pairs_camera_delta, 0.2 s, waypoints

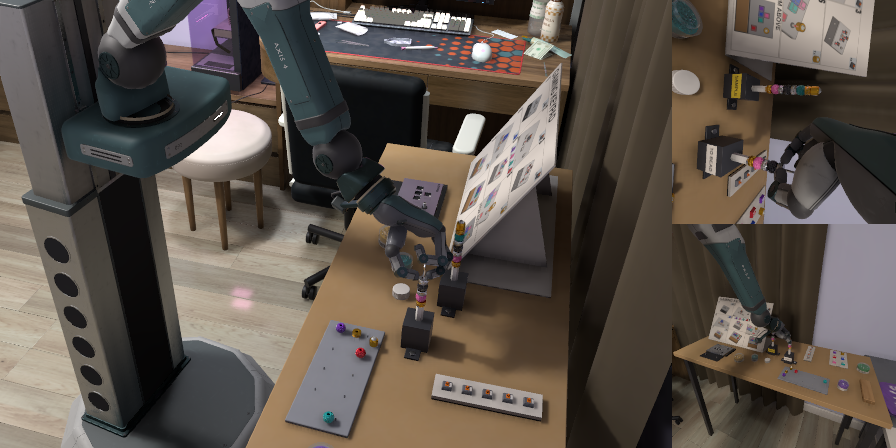R 135 89 1080, 11 98 -16, 99 -9 14, 2, tips 18 33 106, 19 58 108, 6 44 68. Camera 828, 1 -81 -58

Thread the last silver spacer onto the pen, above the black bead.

position x=+1 y=+1 z=+1 rotation rx=-0.1 ry=+0.2 rz=+0.3 grip=+1 thumb thumb_x=+0 thumb_y=-2 thumb_z=+0 index index_x=+0 index_y=+0 index_z=+0 middle middle_x=+0 middle_y=+0 middle_z=+0
